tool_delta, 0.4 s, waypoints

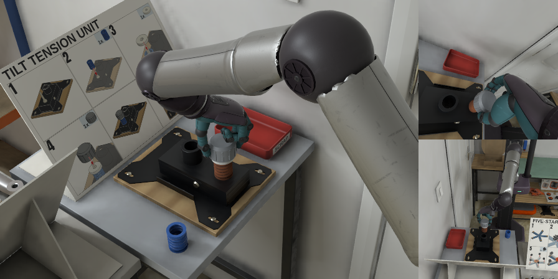R -15 688 811, 0 100 0, 87 0 49, 48, tips 15 14 125, 24 76 126, 6 76 126, -10 40 66, -21 39 60. Camera 819, -4 64 77, 100 6 0

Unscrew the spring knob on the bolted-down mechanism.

R499500500500500413485t501520496i499496498m500495497r500500497l501500497
